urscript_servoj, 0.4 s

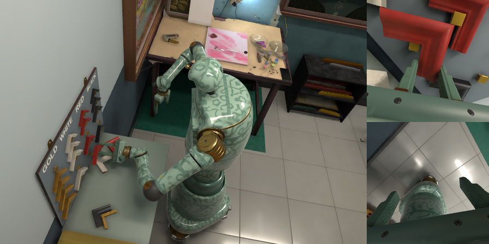R joints 29 83 -59 126 79 -74 103, 300 -377 -8, 0 1 -100, -56 -83 0, 110. L joints 63 29 -97 98 -17 -83 -2, 595 80 108, 99 -14 -4, -7 -70 71, 35. Torso joints 279. Base. Camera 322 1000 1389, -9 -67 -74, -99 0 12
servoj([0.4997, 1.4546, -1.0305, 2.2015, 1.3839, -1.2908, 1.7948]) # right
rq_move(0) # right
servoj([1.1016, 0.5035, -1.7000, 1.7186, -0.3039, -1.4527, -0.0421]) # left
rq_move(174) # left
set_torso([0.279])
set_base([0.000, 0.000, 0.0000])

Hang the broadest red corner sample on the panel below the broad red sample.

servoj([1.0902, 0.4871, -1.6995, 1.6785, -0.3563, -1.4590, -0.0057]) # left
rq_move(197) # left
